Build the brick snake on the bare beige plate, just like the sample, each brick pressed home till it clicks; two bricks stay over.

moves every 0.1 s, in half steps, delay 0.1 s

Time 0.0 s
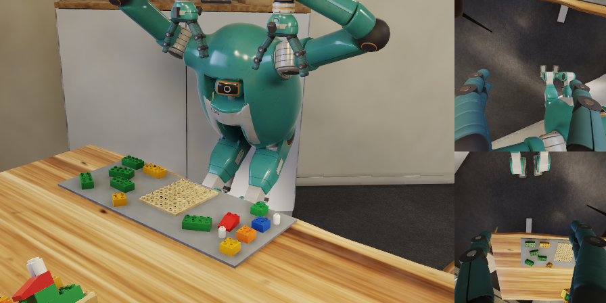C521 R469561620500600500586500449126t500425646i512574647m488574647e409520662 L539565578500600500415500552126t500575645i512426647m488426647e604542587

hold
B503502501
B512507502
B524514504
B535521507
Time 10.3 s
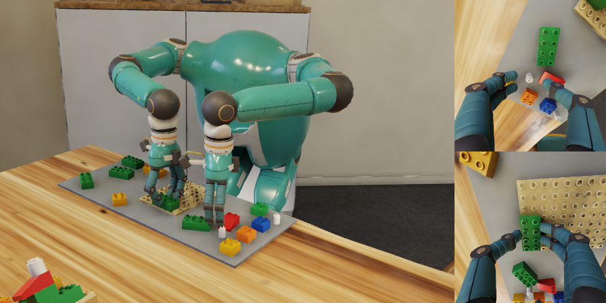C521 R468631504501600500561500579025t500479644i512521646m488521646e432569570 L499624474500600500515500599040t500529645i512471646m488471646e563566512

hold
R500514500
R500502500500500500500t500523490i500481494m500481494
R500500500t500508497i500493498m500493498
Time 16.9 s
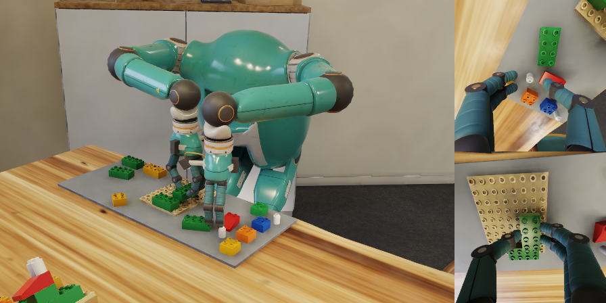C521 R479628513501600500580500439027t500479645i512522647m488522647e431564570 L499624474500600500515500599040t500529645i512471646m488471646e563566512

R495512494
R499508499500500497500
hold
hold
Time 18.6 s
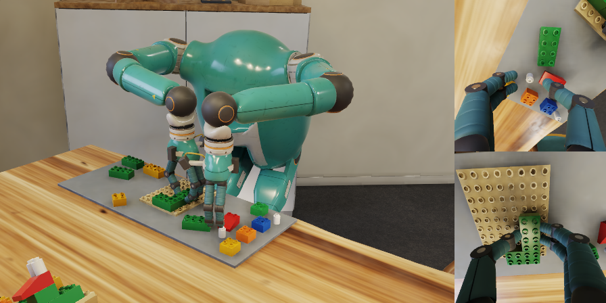C521 R478631512503600499579497439026t500479645i512521646m488521646e430567570 L499624474500600500515500599040t500529645i512471646m488471646e563566512

Rt500498500i500502500m500502500
Rt500497500i500503500m500503500
Rt500497500i500503500m500503500
hold
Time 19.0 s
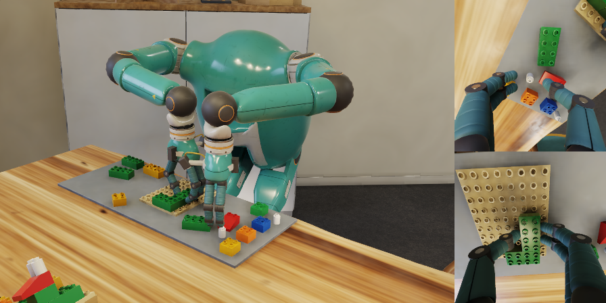C521 R478632512503600499579497439032t500475645i512524646m488524646e430567570 L499624474500600500515500599040t500529645i512471646m488471646e563566512

Rt500498500i500502500m500502500
Rt500498500i500502500m500502500
Rt500498500
hold
Rm500501500
R500496500
R500480500
R494464505500496500500t500499500i500501500m500501500 L499500501
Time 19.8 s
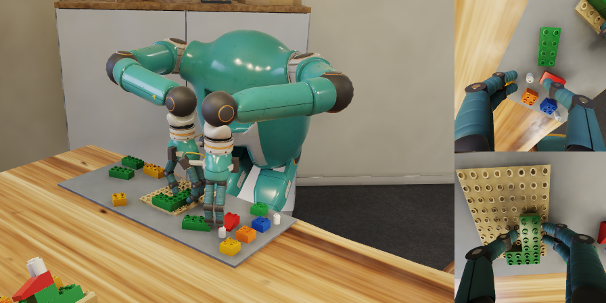C521 R478631512503600499579497439039t500472645i512527646m488528646e430567571 L499624474500600500515500599040t500529645i512471646m488471646e563566512

R475468532500482500500e461472517 L490502512
R457482560500464500500 L478504523
R447494575500450500500 L466506534
R444502578501442501500 L463508540
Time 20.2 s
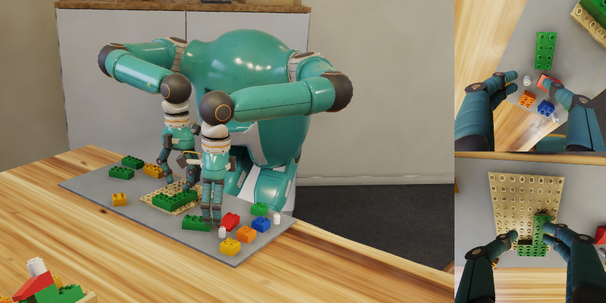C521 R475625516503600499585497448040t500471645i512528646m488528646e422562575 L498624475500600500515500599040t500529645i512471646m488471646e562565512

R447500572501440501500 L469504534
R451500568501440501500 L478504526
R453500567501440501500 L488502514
R453500564501440501500e448490552
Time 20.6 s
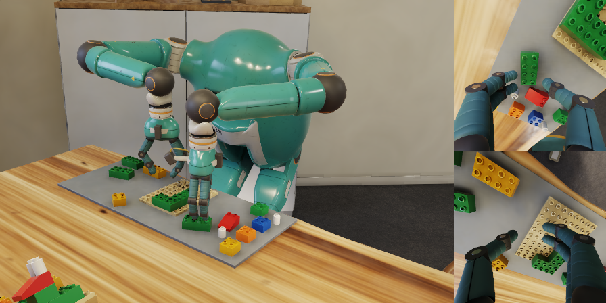C521 R461625535502600500600498495040t500471645i512528646m488528646e405562586 L490626484500600500515500599040t500529645i512471646m488471646e559566512

R451502565501440501500
R453500567501440501500
R450500569501440501500
R448502571501442501500
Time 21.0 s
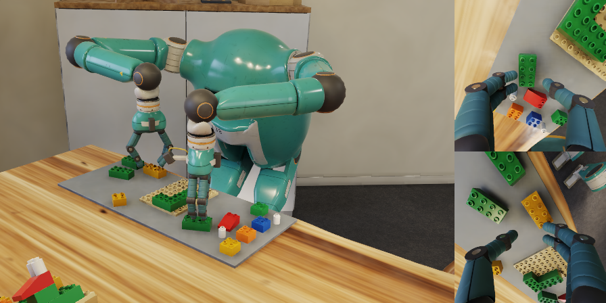C521 R451625549501600500592499540041t500471645i512528646m488528646e394561598 L490626484500600500515500599040t500529645i512471646m488471646e558566512

R448500571501446501500
R450500569500452500500
R460500554500464500500
R472500537501478501500
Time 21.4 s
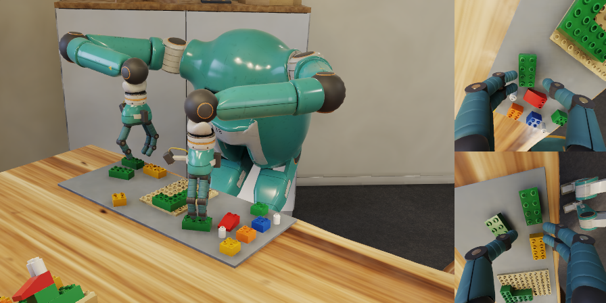C521 R439625565500600499568500574041t500471645i512528646m488528646e384560615 L490626484500600500515500599040t500529645i512471646m488471646e558566512

R487500518503490500500
hold
hold
R497518500500498500500
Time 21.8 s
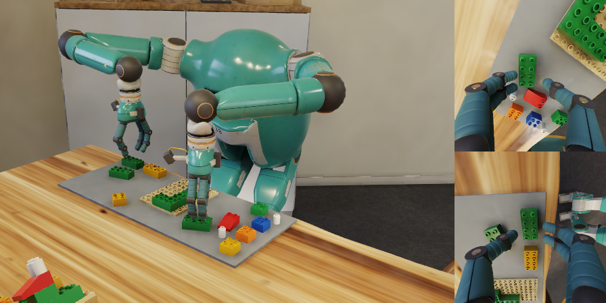C521 R435625570500600500560500580041t500471645i512528646m488528646e381559621 L490626484500600500515500599040t500529645i512471646m488471646e558566512

R494534503
R496534501500498500500
R499526501e500506497
R500516500
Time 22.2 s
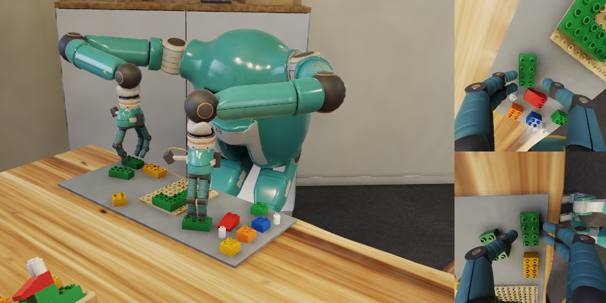C521 R434631570500600500559500581041t500471645i512528646m488528646e381562622 L490626484500600500515500599040t500529645i512471646m488471646e558566512

hold
hold
Rt500503500i500496500m500496500
hold
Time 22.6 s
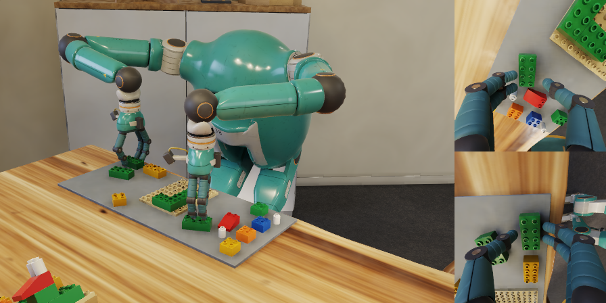C521 R434633570500600500558500581040t500471645i512528646m488528646e381562621 L490626484500600500515500599040t500529645i512471646m488471646e558566512

Rt500504500i500496500m500496500
Rt500504500i500496500m500496500
Ri500496500m500496500
Rt500503500i500496500m500496500
Rt500499500i500501500m500501500
Rt500505499i500497499m500497499
Rt500511497i500492498m500492498
Rt500515495i500489497m500489497
R500496500i500489497m500489497
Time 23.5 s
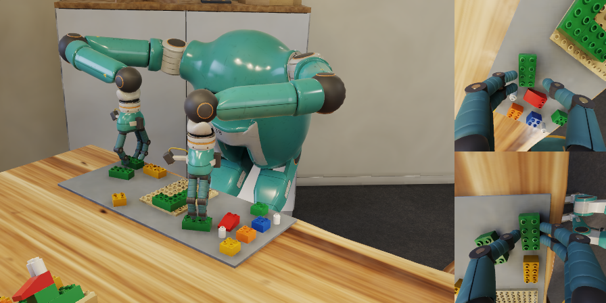C521 R434633570500600500558500581028t500477645i512522646m488522646e381562621 L490626484500600500515500599040t500529645i512471646m488471646e558566512

R501480499i500488497m500488497
R506464492
R524462467
R544470439t500514495
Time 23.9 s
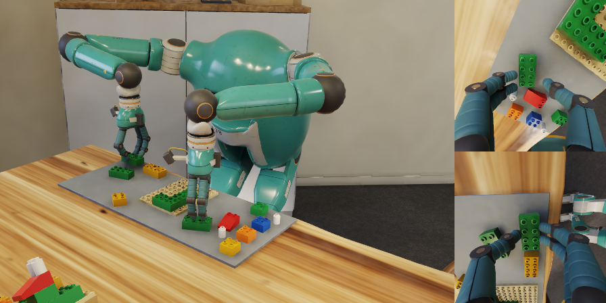C521 R435628569500600500559500581027t500478645i512521646m488521646e381561621 L490626484500600500515500599040t500529645i512471646m488471646e558566512

R559484423e542496408
R563496416499502501500 Le500494500
R565500414
R563500416500502500500
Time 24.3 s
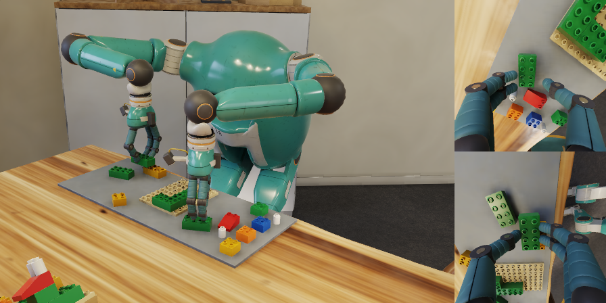C521 R447624554500600500559500581027t500478645i512521647m488521646e390560602 L490626484500600500515500599040t500529645i512471646m488471646e558566512

R565502414500502500500
R563500413
R559500420
R552504429497502500500 L500500500
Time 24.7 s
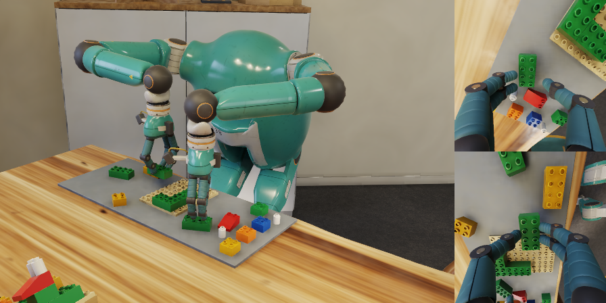C521 R461624535500600501560499580027t500478645i512521647m488521646e406562585 L490626484500600500515500599040t500529645i512471646m488471646e558566512

R537514452
R519522474
R505518490
Re500498500
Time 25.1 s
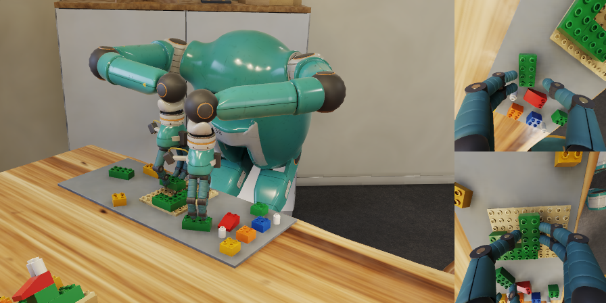C521 R470627523500600500561500580027t500478645i512521646m488521646e417565577 L490626484500600500515500599040t500529645i512471646m488471646e558566512

hold
hold
R506506497501500499500
R510512493503502497500
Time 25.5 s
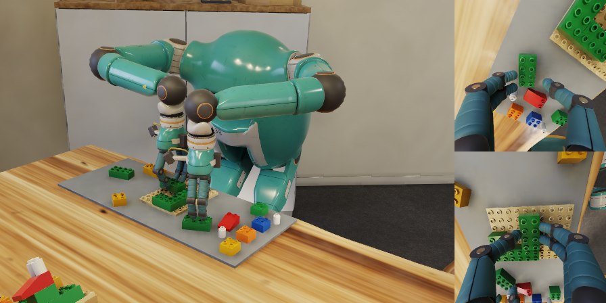C521 R470628523500600500561500579027t500478645i512521647m488521646e417565577 L490626484500600500515500599040t500529645i512471646m488471646e558566512

R509512495
R503506497
R500504500
hold
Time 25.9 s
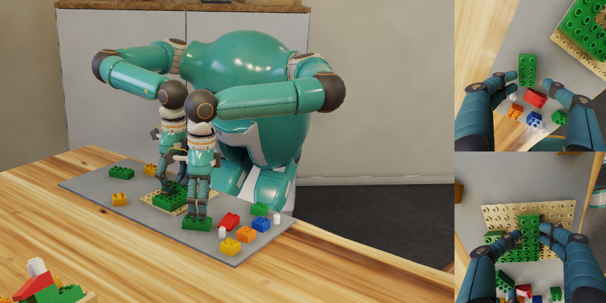C521 R471630522501600501561498579027t500478645i512521646m488521646e419567575 L490626484500600500515500599040t500529645i512471646m488471646e558566512

hold
R500508500501500499500t500517494i500486495m500486495
R500516500t500527488i500478491m500478491
R500522500t500530485i500476490m500476490
R500528500
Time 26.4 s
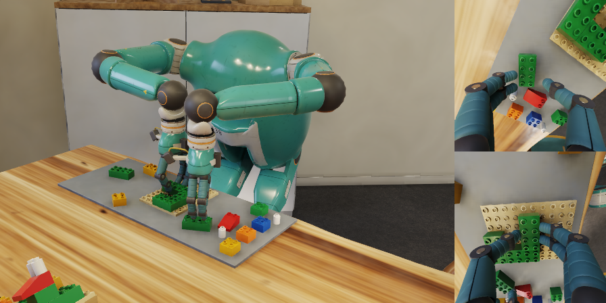C521 R471631522502600501561498579026t500478645i512520646m488521646e419567575 L490626484500600500515500599040t500529645i512471646m488471646e558566512

R500532500t500530485
R500532500
hold
hold
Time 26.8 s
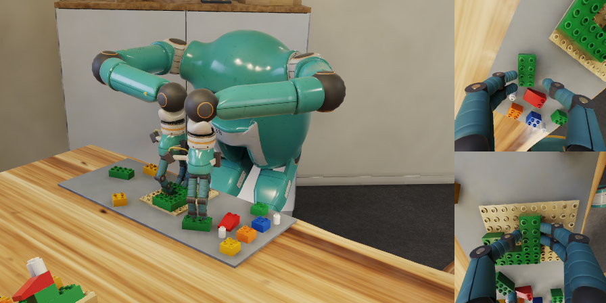C521 R471632522502600501561498579025t500479644i512521645m488521645e419568575 L490625484500600500515500599040t500529645i512471646m488471646e558566512

R500514500t500527488i500477492m500478492 L490516493
R500502500500500500500t500519492i500484495m500484495 L483528491
R500500500t500507498i500494499m500494499 L486530494
Rt500499500i500501500m500501500 L496524498t500496500i500503500m500503500
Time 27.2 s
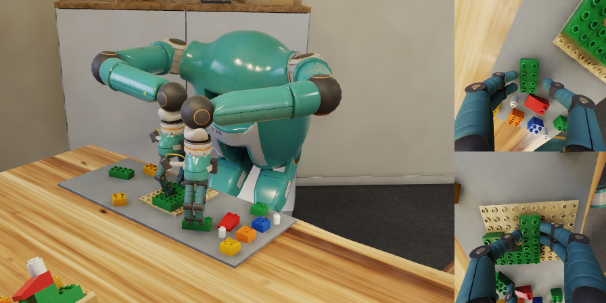C521 R471631522502600501561498579026t500479644i512521646m488521646e419568576 L488630483500600500515500599040t500529645i512471646m488471646e556567512

Rt500498500i500502500m500502500 L500514500t500495500i500504500m500504500
Rt500498500i500503500m500503500 L500506500
Rt500498500 Lt500495500i500504500m500504500
Lt500496500i500504500m500504500
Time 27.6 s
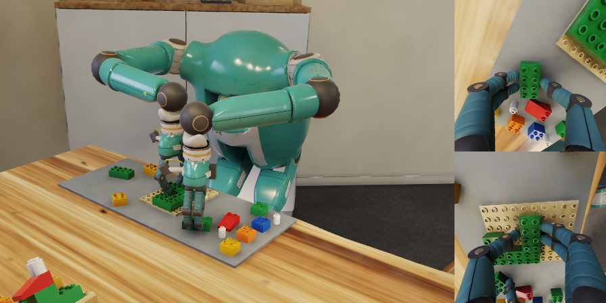C521 R471631522502600501561498579032t500476644i512524646m488524646e419568576 L487632483500600500515500599032t500524645i512475646m488475646e555569512

Ri500502500m500502500 Lt500496500i500504500m500504500
Rt500498500i500502500m500502500 Lt500498499i500501500m500501500
Rt500497501i500502500m500502500 Lt500492498i500505499m500505499
Ri500502500m500502500 Lt500487495i500509497m500509497
Rt500498501 Lt500485495i500511497m500511497
Lt500485495i500512497m500512497
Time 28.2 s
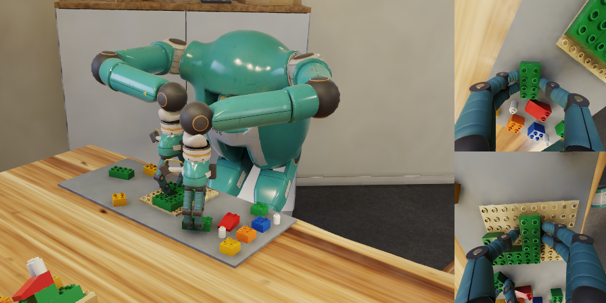C521 R471631522502600501561498579038t500472645i512527646m488527646e419568576 L487632483500600500515500599027t500521645i512477646m488477646e556569512

hold
R500498500 Lt500486495
R500484500 Li500512496m500512496
R497470503e497478503
R478470515500496500500e480474514
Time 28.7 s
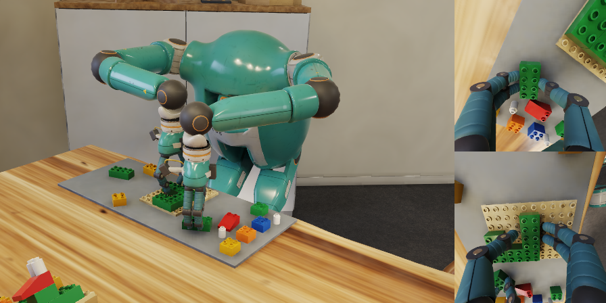C521 R471630522502600501561498579040t500471645i512528646m488528646e419567576 L487632483500600500515500599026t500521645i512477646m488477646e556569512

R455476531500492500500t500499500i500501500m500501500
R438488545500488500500
R428498552500484500500 L500498500
R425500552500482500500 L500482500
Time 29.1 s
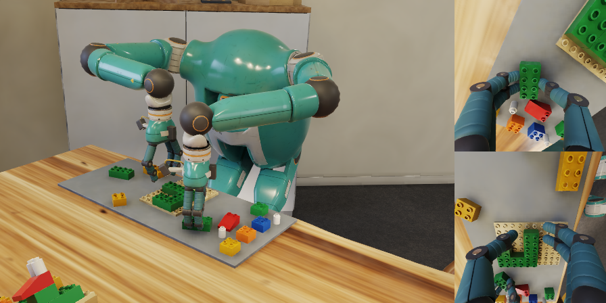C521 R461625530501600500555499583041t500471645i512528646m488528646e410563582 L487632483500600500515500599026t500521645i512477646m488477646e555569512

R423502553501482501500 L500466503500496500500
R423500556500482503500e441488566 L495450518500486500500
R425500554501482501500 L490444537500474500500
R432500548501484501500 L484458562500462500500
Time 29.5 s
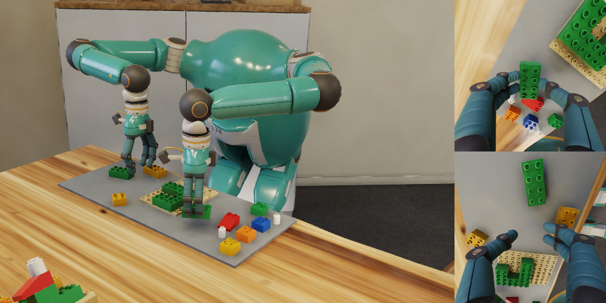C521 R443625541500600500543500590041t500471645i512529646m488529646e395563596 L487623486500600500507500600026t500521645i512477646m488477646e556565512

R441502542501488501500 L481480581500454500500
R455500531500492500500 L479490589500450500500
R471502522500496500500 L480496590501446501500
R486502511 L479500591501446501500
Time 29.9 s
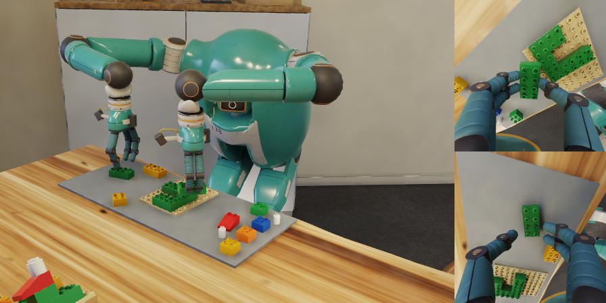C521 R432625550500600500536500593041t500471645i512529646m488529646e387562608 L483619504500600499472501596026t500521645i512477646m488477646e557561512

L478500590501446499500
L479500591501446499500
L479504591501448501500e469490505
L482516580501456501500
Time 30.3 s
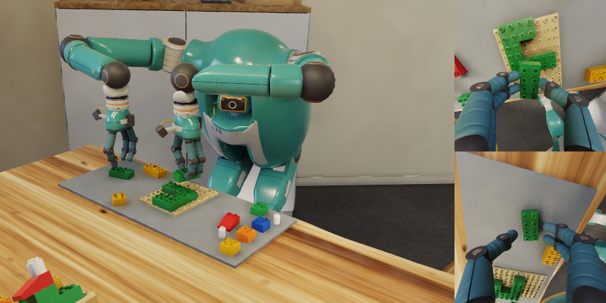C521 R431625550500600500535500593041t500471645i512529646m488529646e386562610 L478620524500600500437500577026t500521645i512477646m488477646e552560513

R500498500 L485528563501468499500
L490534537500480500500
L497534514501490501500
L500520503
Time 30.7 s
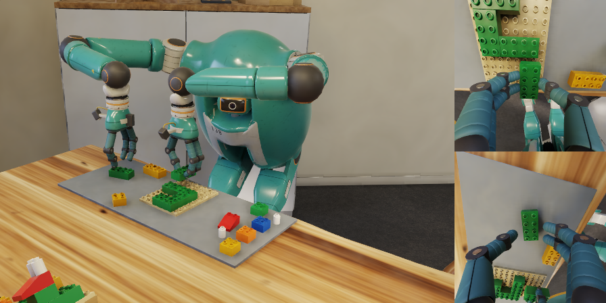C521 R431625550500600500536500593041t500471645i512529646m488529646e386562610 L476626535500600500422500562026t500521645i512477646m488477646e546561513

hold
hold
L500510494499500499500
L499518490
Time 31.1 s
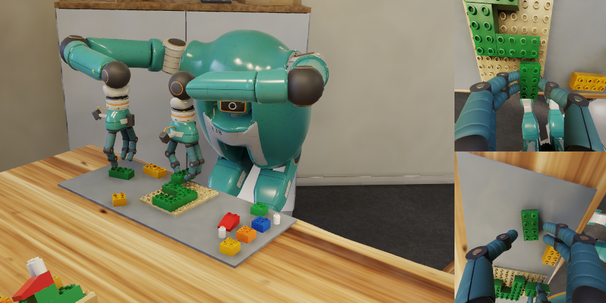C521 R431625550500600500536500593041t500471645i512529646m488529646e386562610 L476628535500600500421500562026t500521645i512477646m488477646e546563513

L497516491
L499510496
hold
hold
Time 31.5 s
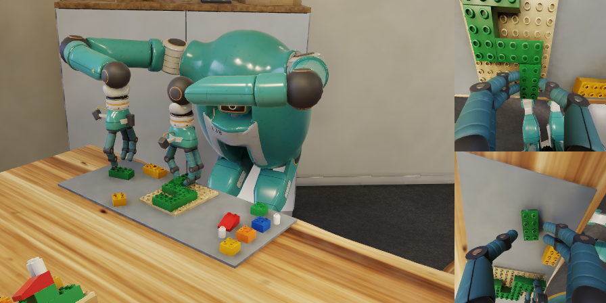C521 R431625550500600500536500593041t500471645i512529646m488529646e386562610 L475630534500600500421500562026t500521645i512477646m488477646e546565513

L500508500t500483493i500514495m500514495
L500516500501500499500t500473487i500522492m500522492
L500522500t500470485i500525491m500525491
L500528500i500525490
L500532500t500470485i500525491
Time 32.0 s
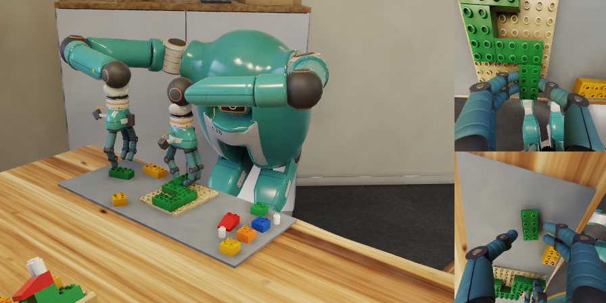C521 R431625551500600500536500593041t500471645i512529646m488529646e386562610 L475631534501600500421500562025t500520645i512477646m488477646e545565513

L501530499
L501532499
hold
hold
R497520497500498500500e500498500 L500514500t500473487i500523492m500523492
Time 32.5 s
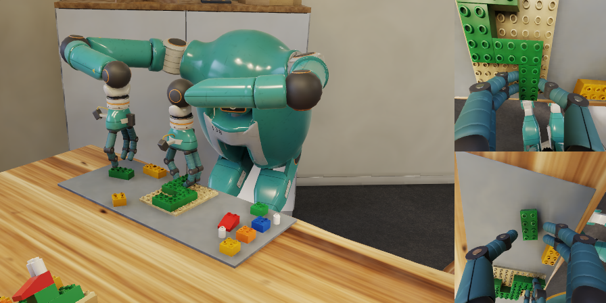C521 R431625551500600500536500593041t500471645i512529646m488529646e386562610 L475632534500600500421501562025t500519644i512477646m488477646e545566513

R497536497e502508496 L500502500500500500500t500481492i500516495m500516495
R497534497 L500500500t500493498i500506499m500506499
R500526500 Lt500501500i500499500m500499500
R500514500 Lt500502500i500498500m500498500
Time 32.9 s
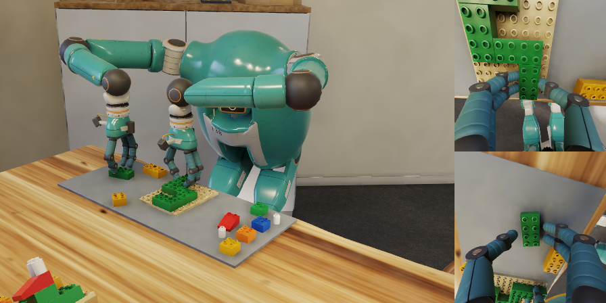C521 R430631550500600500535500594041t500471645i512529646m488529646e386564610 L475632534501600499421501562026t500520644i512477646m488477646e545566513

Lt500502500i500498500m500498500
Lt500503500i500497500m500497500
Rt500504500i500496500m500496500
Rt500505500 Li500499500
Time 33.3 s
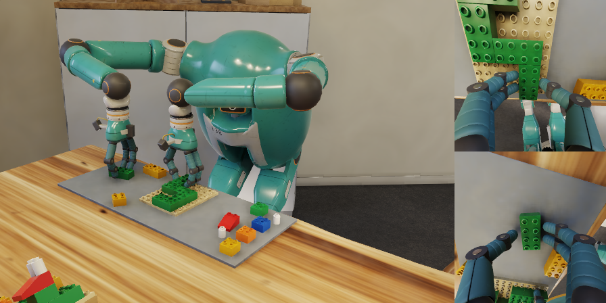C521 R430633550500600500535500594041t500471645i512529646m488529646e386565610 L475632534500600500421501562033t500523645i512473646m488473646e545566513

Rt500505500i500496500m500496500 Li500501500
Rt500505500i500496500m500496500
Rt500505500i500496500m500496500
Rt500505500i500496500m500496500
